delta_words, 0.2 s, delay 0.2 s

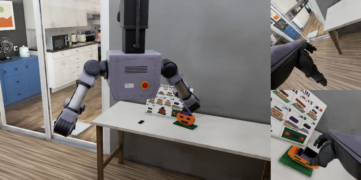R 455 757 1977, -1 100 0, 63 0 78, 44, tips 15 17 124, 23 76 125, 5 77 125, -11 40 66, -27 38 59. L -421 781 1630, 0 100 0, 22 0 -98, 96, tips 15 12 123, 26 -105 124, 5 -106 125, -16 -106 122, -40 -102 103. Base. Camera 929, 1 30 95, 100 -2 0

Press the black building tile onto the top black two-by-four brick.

R left 1 up 9 near 1 tipaway 0 open 1t500500500i500502500m500500500r500500500l500500500 L right 0t500500500 B500500500
